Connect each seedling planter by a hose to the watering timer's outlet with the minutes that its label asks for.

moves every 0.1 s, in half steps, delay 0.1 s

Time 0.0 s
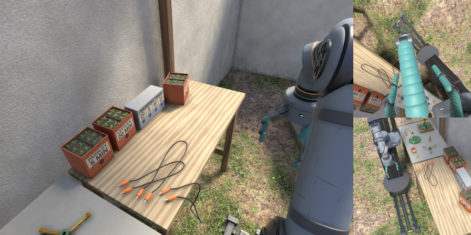C539 R577628363500600499588500452128e556532312

hold
R500496500
R500482500e500482500
R500466500e500464500
R500454500e500456500
R500448498e498456498
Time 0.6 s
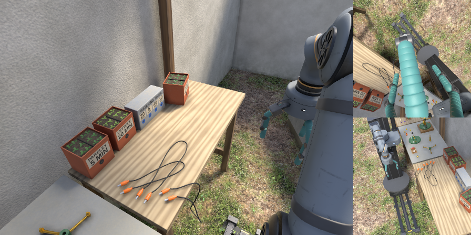C539 R577622363500600499588500452128e556528312

R500452500e498458498
R500460502e500460500
R500462500e500460500
R500460500e500460500
R500464500e502462502
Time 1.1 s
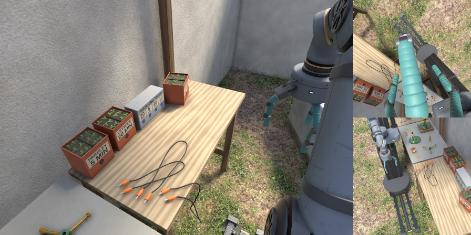C539 R577610363500600499587500452128e555516312

R500478500e503466505
hold
R500500500
hold
hold
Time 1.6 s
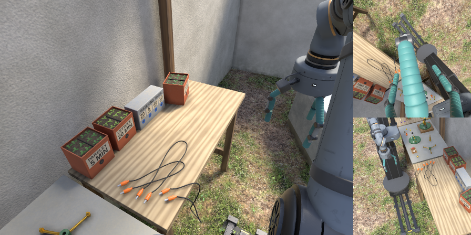C539 R577606363499600499587500452128e556510312

hold
B501500501
B505500504
B511500508
B518500513
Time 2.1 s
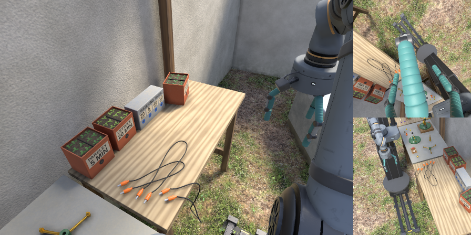C539 R577605364500600500588500452128e556510313

B525499518
B531499522
B537498526
B543497531
B548496535
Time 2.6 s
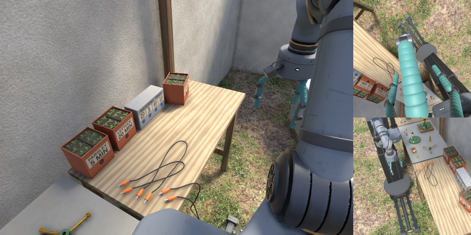C539 R574606384500600499591500460128e557510329

B552494538
B557492540
B561489543
B564487546
B566484547
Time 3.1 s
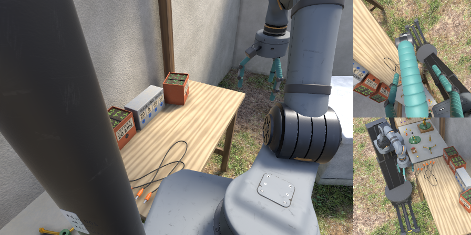C539 R569606419500600499597500474128e560510361

B567481548
B568479549
B567476550
B566473550
B564471549
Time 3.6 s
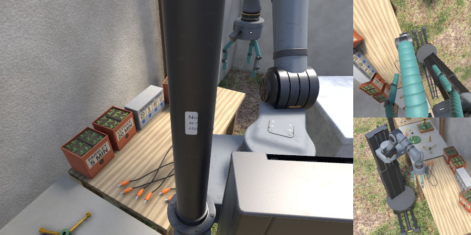C539 R561606458500600499600500493128e563510399

B561469547
B557469545
B553469544
B548469541
B544470538
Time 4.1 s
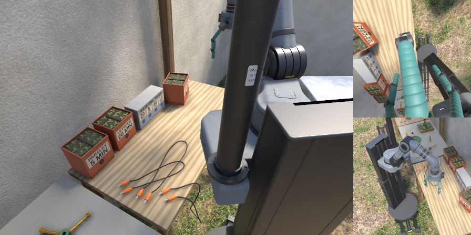C539 R554606490500600499599500510128e565510433

B539471535
B534473531
B529477527
B523480523
B518483519
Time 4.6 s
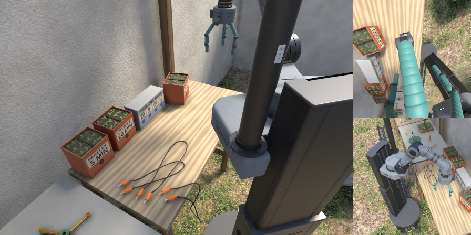C539 R548606508500600499598500522128e566510455

B514487514
B509492509
B504496504
hold
hold
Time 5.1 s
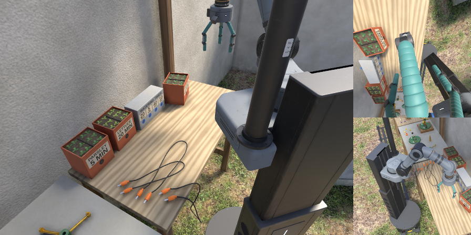C539 R546606514500600499597500526128e566510462

hold
hold
R496524512506498503493
R493550521514498504480
R489574533521496507500
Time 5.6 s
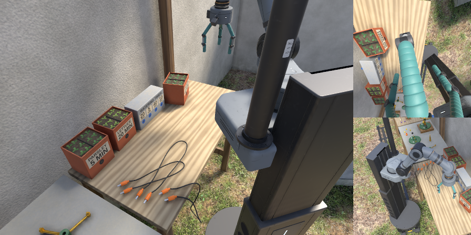C539 R546609515499600502596500527125e566510462

R484590540527494508473
R483598544529494509500
R483596544529494511476
R486586538525494510500
R489574535523496508500
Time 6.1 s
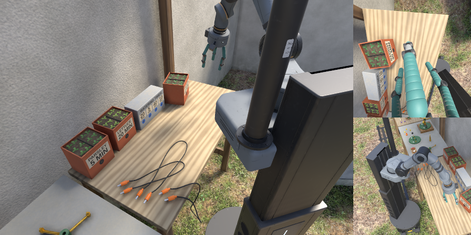C539 R542634525491596525595501532083e564517470

R489572533521496507487
R481580533523494508500
R479588533525494508480
R470582508522494512500
R458568471516492517491
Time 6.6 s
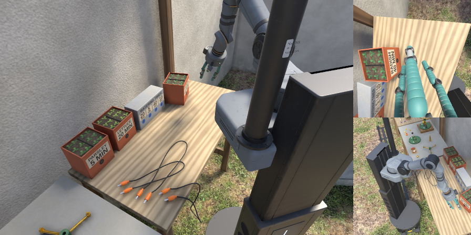C539 R537656534483589543593501536059e557532483

R447540437507492519500
R440520414499492520495
R436510403493492519500e459518502
R438510401491492521495e460520500
R438510405493490521500e460530498
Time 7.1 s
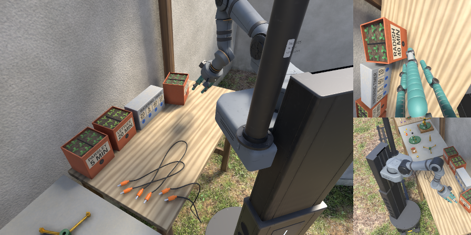C539 R522664513465583543589516542049e548543487

R442508404493490519496e452540497
R442508404491492519500
R438508405491490519497
R438508405491490519500
R442508404489490519497
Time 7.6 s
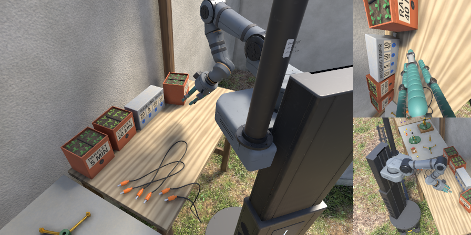C539 R506666487447578534581535547040e534554485

R442508404489490517500
R440508404487490516500
R440508404487490516500e423552446
R440506404486490514497
R442506402486490514500
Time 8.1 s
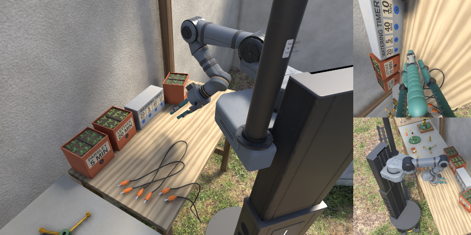C539 R490668461434572520571552549036e514569475

R442508404484490512500
R440508404482490511500
R440506402482490511500
R444506402482490509500
R444506402480490509500
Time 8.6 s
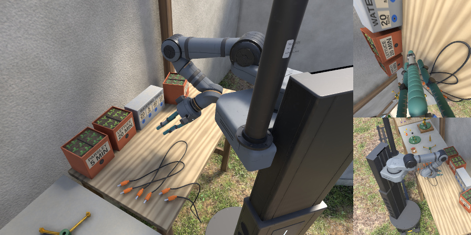C539 R474670434425566502560566545034e494580456

R444508402480488509500
R442506404480488509500
R442506402479488507500
R444506402479488507500
R444506402481488507500
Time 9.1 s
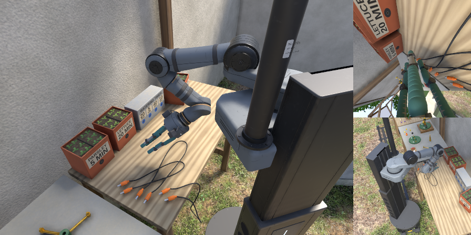C539 R459672407421559482550578537034e480584434

R446508407481488507500
R453526424477486505500
R464542446477486503500
R478544472482488501500
R489536490488492498500
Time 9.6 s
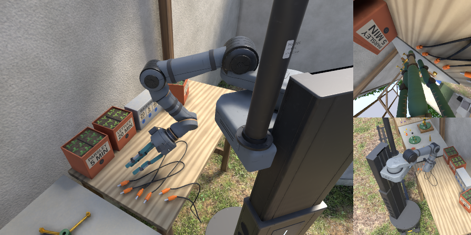C539 R446679387422549462543587525034e475589419

R496522497494496497500
hold
hold
R500500502500500500500
hold
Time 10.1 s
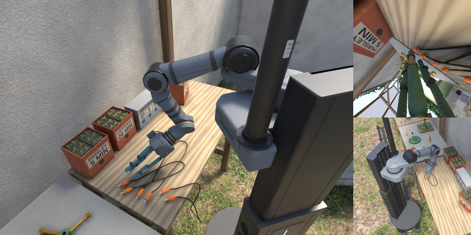C539 R445683386423549458543587523034e478593421

hold
R487514492500500500495
R476528484502498500492
R472534482
R476532484
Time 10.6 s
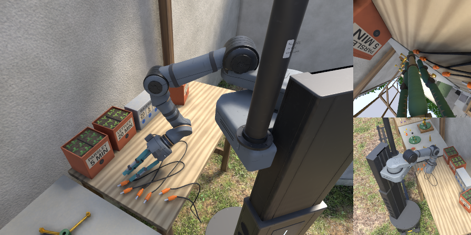C539 R441687384423548458542588524027e478595419

R483526489
R489520494
R494512497
R498506500500500500482
hold
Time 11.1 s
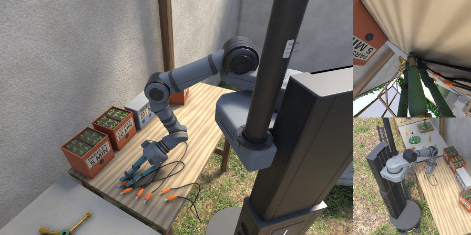C539 R438693381423548458542588524025e478600415

R500504502
hold
hold
hold
hold
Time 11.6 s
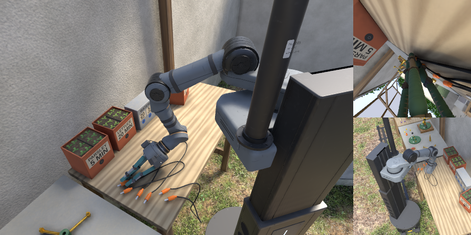C539 R438693382423548458542588524019e479600415

hold
hold
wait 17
R500478500500504498500
R502454502498506498500
R506434511496512499500
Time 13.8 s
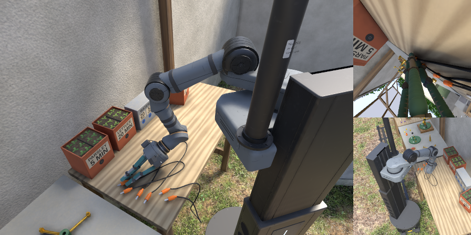C539 R438691382423549459543587523019e478599415

R512428528494518501500
R523448558490524500500
R536472584488530500500
R542486597486534500500
R543490600488534500500e533520574
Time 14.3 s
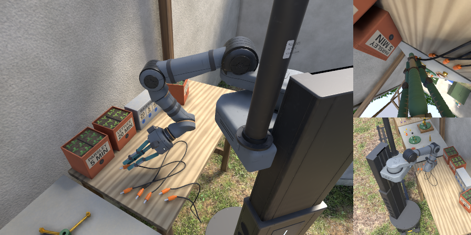C539 R443677393417548471548588509019e476590421

R543494600488534500500
R544496598488534500500
R544498598488534500500
R544500598488534500500
R544504594488534502500
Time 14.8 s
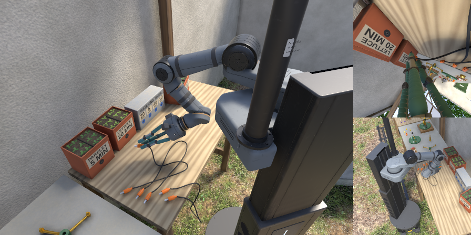C539 R455675420412546493547587483019e487595443

R544506594490534502500
R542508594490534502500
R540508593488532502500e556508555
R532512592488532502500
R521516586490530502500
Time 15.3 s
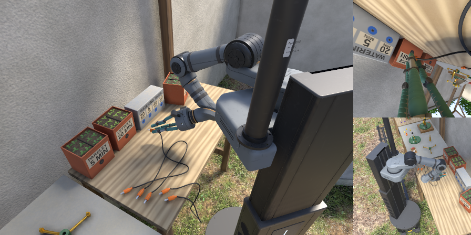C539 R467677446412545516536584460019e503599461

R491522569494522501500
R464526549496512501500
R459524532498508500500
R469516519
R485508508
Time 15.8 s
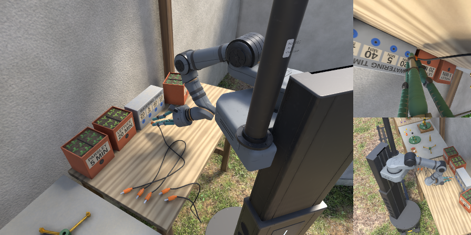C539 R463683463415544528526582449019e505599464

R496502501
hold
hold
hold
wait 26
R487500506
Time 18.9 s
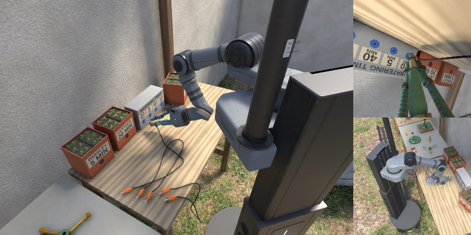C539 R461684464415545529526582449019e504599462

R474500510500502500500
R472500510
R478500509
R482500509
R484500510
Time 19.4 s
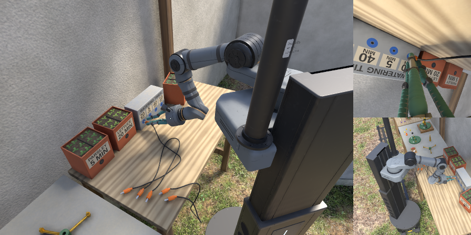C539 R456684466416545530526582449019e501597461

R482498511
R480496513502500502500
R479496515503500505500
R475494516507500505500
R476494514518502499500
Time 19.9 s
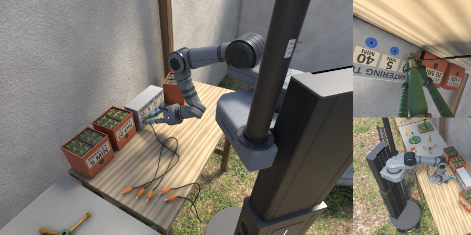C539 R453684468416545529526582449019e500595460

R476492510530502490500
R476492508535502485500
R474492508537500485500
R472494508536500487500
R472494508536498487500
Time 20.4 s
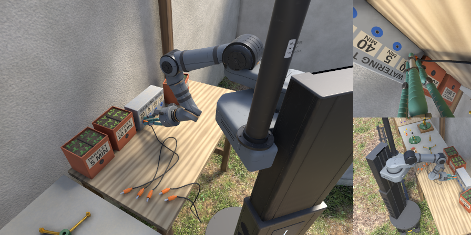C539 R452684467423548542538587470019e491594451

R470494508536498487500
R469494507536498487500
R469494505536498487500
R467494505536498487500
R467494505536496487500
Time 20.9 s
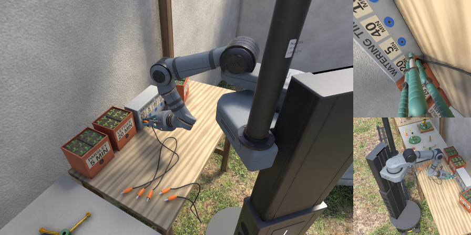C539 R452684467431546556554584497019e482595436

R469496503534496489500
R475496502521496493500
R484498502509496497500
R492498499502498500500
R501500496
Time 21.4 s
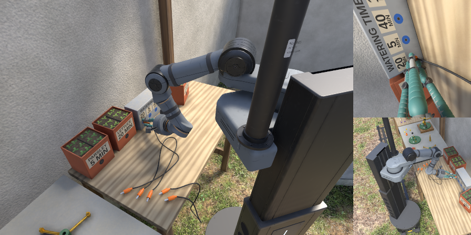C539 R451684466436542564562578511019e479598426

R503500494502498500500
hold
hold
hold
hold
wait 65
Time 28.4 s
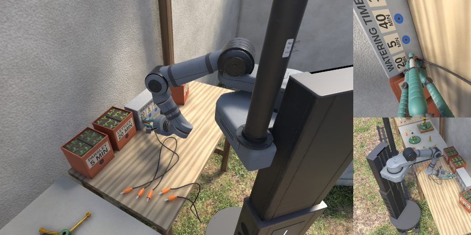C539 R451684466436541564562578512019e479598426

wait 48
R501500496
R498500498498498500510
R498500498498498500508
hold
hold
R500498498
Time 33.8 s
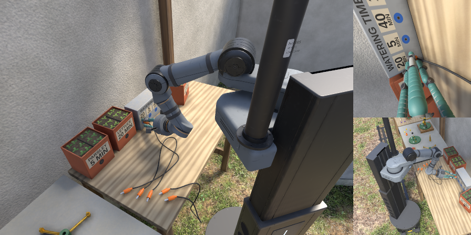C539 R451684466435542564562578512027e479598426

R508484487
R518466472500500500504
R532448462
R541440456500498500504
R532454440496488501500e488492462
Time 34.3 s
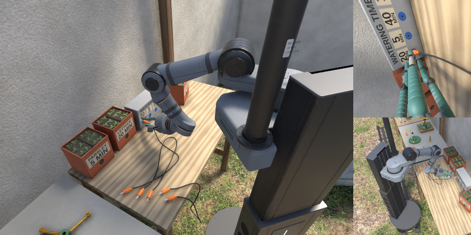C539 R455677461435543563562578512031e476594422

R514476425491476505500e498508463
R499492415487470506500
R492502410487466508500e510522461
R492506408485466506500e518518450
R492506408485466506500e522510447
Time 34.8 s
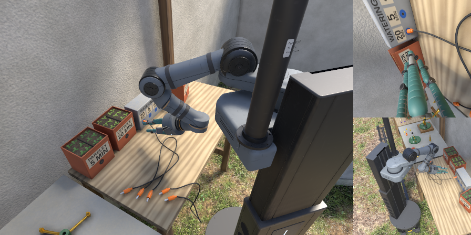C539 R459671440422546543556581517033e475595412

R492506408485466504500e526500451
R492506406484464502500e530492466
R491506401484464502500e524486473
R491504399484464500500e521484483
R492504396484464498500e514482490
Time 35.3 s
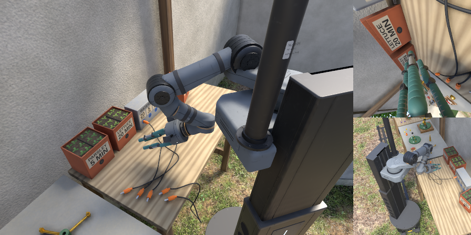C539 R456672415412547509548585521033e482594400

R494506394484464496500
R494506394484464496500
R491510399485466494500
R488526417485470494500
R487544439489472494500
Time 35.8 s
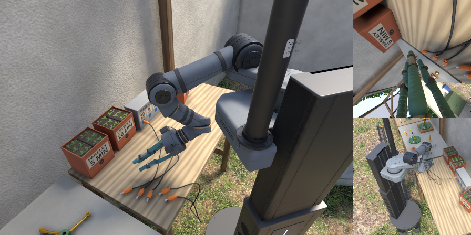C539 R454674386416548473543587523033e481591398

R491546466493478495500
R494536487497486495500
R496522497
hold
hold
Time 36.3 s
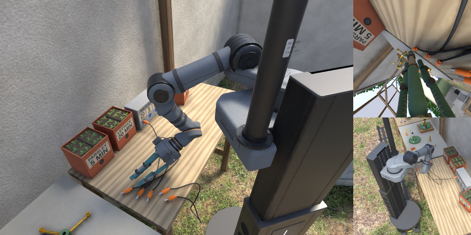C539 R452684377423548457542588524033e481596406

hold
R483514493498500500496
R468528485498500500493
R466532483
R472528484
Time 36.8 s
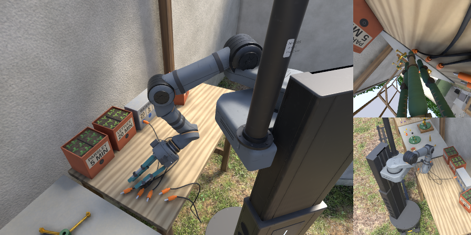C539 R448687376424548457542588523027e481597405

R479524489
R487520494
R494514499
hold
R498508500500500498482
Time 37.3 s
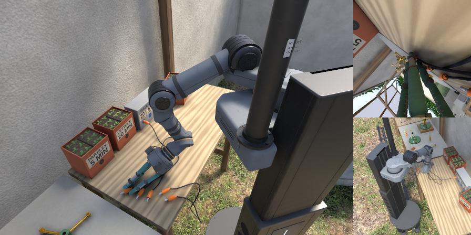C539 R443693373424548457542588523026e482601402

hold
hold
R501506496
hold
hold
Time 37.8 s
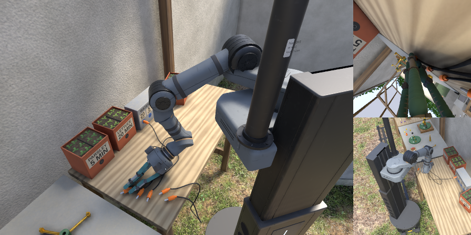C539 R443693373423548457542588523019e482601403

R501506496
hold
hold
hold
hold
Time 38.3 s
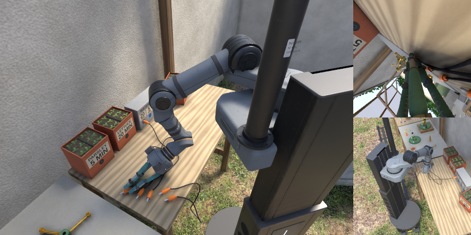C539 R443693373423548457542588523018e482601403

hold
hold
hold
hold
hold
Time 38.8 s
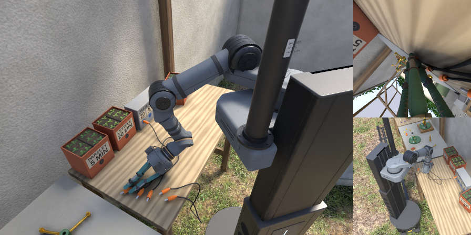C539 R443693373423548457542588523018e482601403

hold
hold
hold
hold
hold
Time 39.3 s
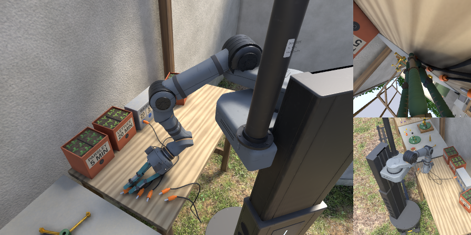C539 R443693373423548457542588523018e482601403

hold
hold
hold
hold
hold
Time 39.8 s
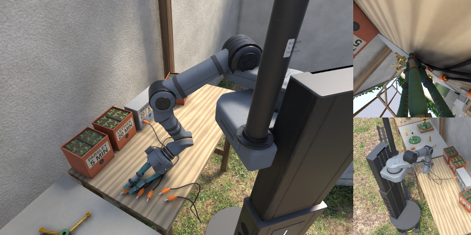C539 R443693373423548457542588523018e482601403

hold
hold
hold
hold
hold
